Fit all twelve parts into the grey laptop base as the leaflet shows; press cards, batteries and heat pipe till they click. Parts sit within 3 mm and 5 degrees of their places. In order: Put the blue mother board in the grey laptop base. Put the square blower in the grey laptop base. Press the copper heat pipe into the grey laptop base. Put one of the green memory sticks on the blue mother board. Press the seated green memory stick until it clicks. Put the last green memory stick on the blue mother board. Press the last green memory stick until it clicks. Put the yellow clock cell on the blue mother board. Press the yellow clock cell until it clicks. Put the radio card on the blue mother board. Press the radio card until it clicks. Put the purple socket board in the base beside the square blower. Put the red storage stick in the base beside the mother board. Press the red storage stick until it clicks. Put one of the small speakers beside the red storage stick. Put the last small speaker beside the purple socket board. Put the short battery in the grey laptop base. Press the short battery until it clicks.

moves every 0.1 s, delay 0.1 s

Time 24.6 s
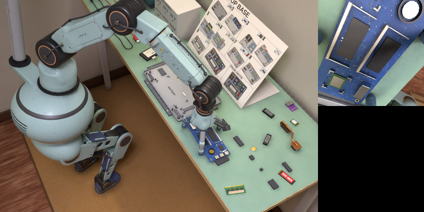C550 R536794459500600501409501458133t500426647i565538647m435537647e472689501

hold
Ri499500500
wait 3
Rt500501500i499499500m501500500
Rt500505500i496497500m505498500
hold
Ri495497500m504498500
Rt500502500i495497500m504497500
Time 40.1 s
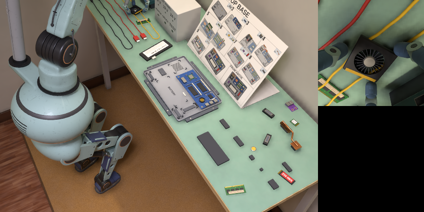C550 R468793647500600501571499570067t500459647i536520647m463521647e437680583

Rt500505500i495498500m504498500
Rt500501500i499500500m501500500
Rt500503499i495497499m506497499
Rt500506498i490494497m510495497
Rt500509497i487493496m513493496
R500498500m512494497
R500494500
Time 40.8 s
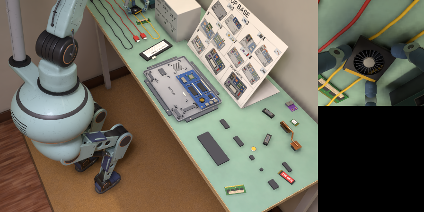C550 R468793647500600501571500570060t500464646i533519646m466519646e437680583

R500490500t500507499
R500488500
R500491500
hold
R500499500
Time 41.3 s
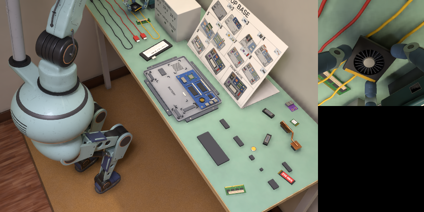C550 R468788647500600501571500571059t500464646i533519646m466519646e436678581

hold
R500499500
R501493494
R502484486501499499500
R504480471506495495500
R506480456512489491500
R509484444514484487500
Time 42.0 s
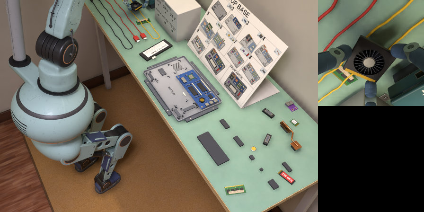C550 R469783641503600504569495573059t500464646i533519646m466519646e434672574

R512488440512482484500
R516492439507480484500
R518495439501480485500
R521497440495479487500
R524498442490479490500
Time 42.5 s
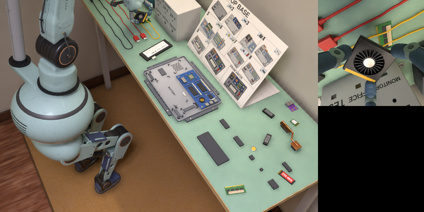C550 R477776610524593527535466587059t500464646i533519646m466519646e422656546

R529500443487479492500
R531502444486479493500
R534503446486479496500t500508498i487495497
R536505448484478500500
R540508450484478506500
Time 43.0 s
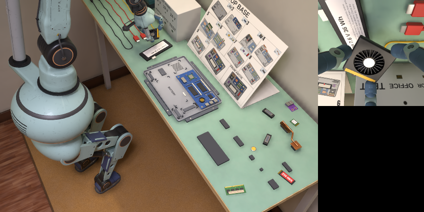C550 R491776579528594518493483598059t500464646i533519646m466519646e419655541

R542510452485478511500
R540513458487481513500
R535515464490484514500
R527516474494489510500
R519515483497494505500
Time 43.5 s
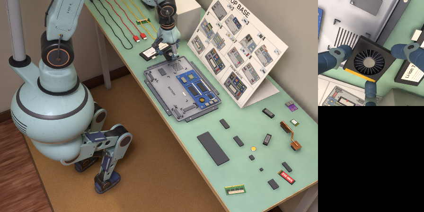C550 R511782555505600503458500591059t500464646i533519646m466519646e441663544

R511514490499497502500
R506513495
R503509498
Rm513495497
hold
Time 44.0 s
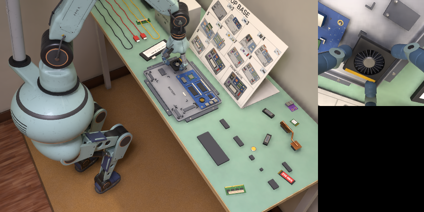C550 R516789549500600501453499588059t500464646i533519646m466519646e451668543

hold
hold
R500501501
R500503501500500501500
R500505501
R500505500
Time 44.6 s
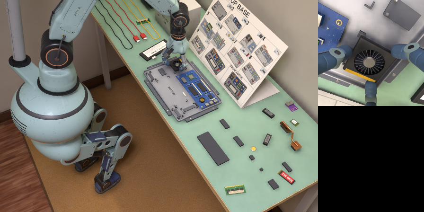C550 R516790549499600501453499588059t500464646i533519646m466519646e452669544

R500505500
R500505500
R500500500m512496498
hold
hold
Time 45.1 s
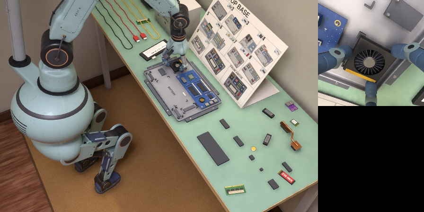C550 R516791549499600501453499588059t500464646i533519647m466520646e453669544

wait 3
Rt500505499i491496498m509496498
Rt500501500i497499500m503499500
Rt500499500i501501500m499501500
Rt500497500i503502500m497502500
Rt500495500i504502500m496502500
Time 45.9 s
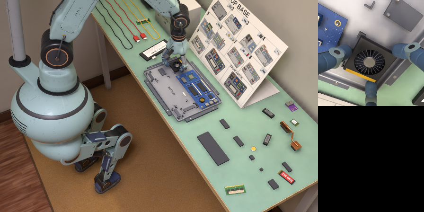C550 R516791549499600501453499588062t500463646i534520647m465521647e453669544

Rt500496500m497502500
Rt500496500i502501500m499501500
Rm501500500
R500498500t500498500m501499500
R500491500
R500486500
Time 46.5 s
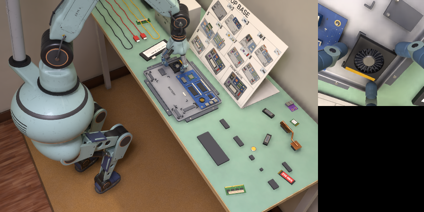C550 R516791549499600501453499588070t500457646i538522647m462522647e453669544

R500490500
R500497500
hold
hold
R502487496500500498500t500507500i494496500m506496500
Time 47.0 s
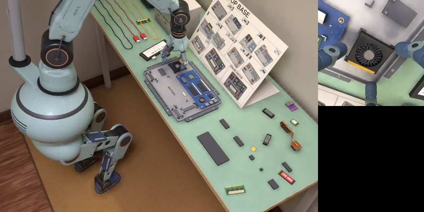C550 R516787549499600501453499588070t500457646i538522647m463522647e451668543

R505475490500500495500t500512500i489494500m510494500
R511471476500500488500t500503500i495497499m505497499
R517475462499500481500t500516496i479488493m521488493
R522485453499500477500t500503499i496498499m504498499
R525497451499500475500t500518495i480488492m520489493
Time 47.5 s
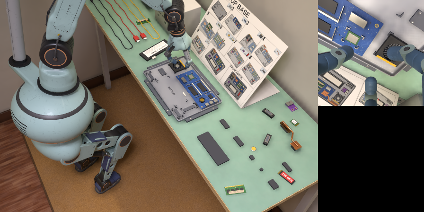C550 R523775537521598500453510588040t500470645i524514644m476513644e441662540

R521509459499500479500t500497502i504502503m496502503
R515516470499500485500i506503503m494503503
R508513483499500492500
hold
hold
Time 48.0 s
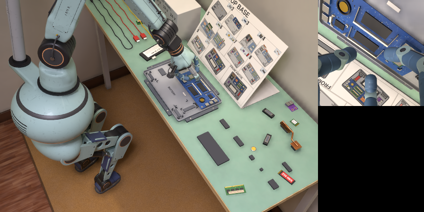C550 R531779520546589499458523588043t500470646i525514647m475514646e442662535

Ri501501500m499501500
hold
B500498500
B500494500
B500490500
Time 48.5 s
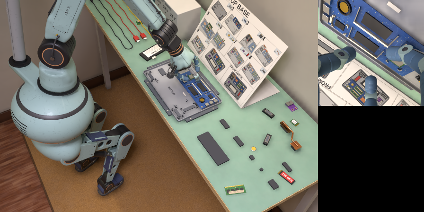C550 R532779520546589499458523588046t500469646i527515647m473515647e442662535

B501487500
B501483500
B501479499
B501475499
B501473500
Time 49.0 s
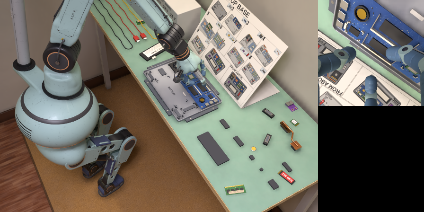C550 R538779514546589499458523588046t500469646i527515647m473516647e448662530

B501470500
B501468500
B501466499
B501464499
B502462499
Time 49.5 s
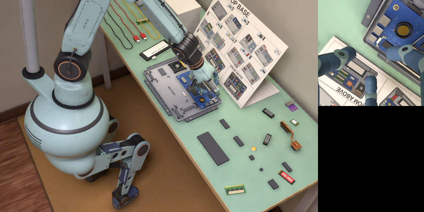C550 R550779502546589499458523588046t500469646i527515647m473516647e460662518

B502461500
B502461500
B501462499
B501462499
B501463500
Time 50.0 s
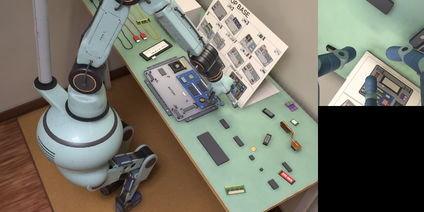C550 R564779488546589499458523588046t500469646i527515647m473516647e475662503

B502463500
B502465499
B501467499
B501470500
B501473500
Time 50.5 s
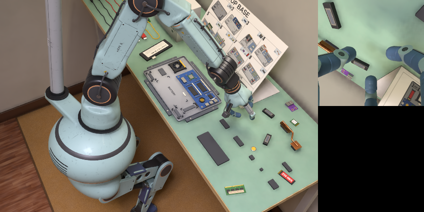C550 R578779475546589499458523588046t500469646i527515647m473516647e489662490

B501476500
B501479499
B501482499
B500486500
B500490500
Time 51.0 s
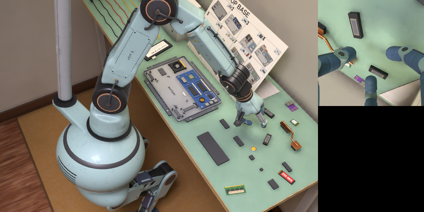C550 R587779465546589499458523588046t500469646i527515647m473516647e498662481

B500494500
hold
hold
hold
hold
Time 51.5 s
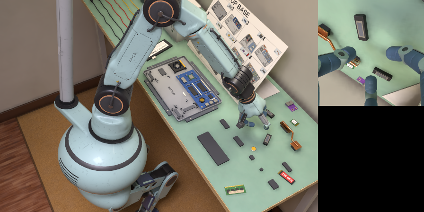C550 R589779464546589499458523588046t500469646i527515647m473516647e500662479

hold
R508492497500500504500
R518484492500500509500
R531485483499500516500
R543491476499500521500
R549501472499501517500
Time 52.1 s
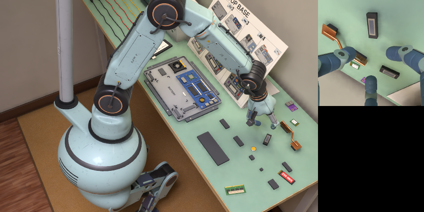C550 R596774460534594499456517588046t500469646i527516647m473516647e505665477

R550509472499500511500
R544515477500500512500
R535520482502500515500
R523521488502500511500
R513520494501500505500
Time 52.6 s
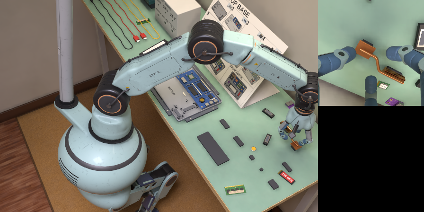C550 R618780447505600499453503588046t500469646i527516647m473516647e534690466

R506515498500500502500
R503511499
R501507500
hold
hold
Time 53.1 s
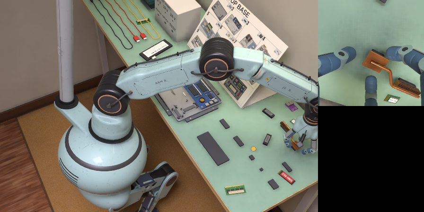C550 R621788445499600500453499588046t500469646i527516647m473516647e541700463

hold
hold
R500501500500499499500
R501502501
R500504502
R500505501
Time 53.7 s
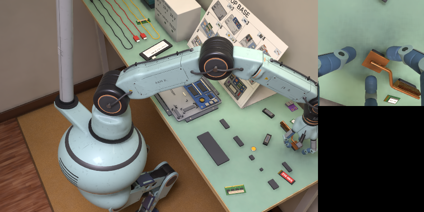C550 R622789445500600500452500588046t500469646i527516647m473516647e540699463

R500504500
hold
hold
hold
Rt500505500i495497500m504498500
hold
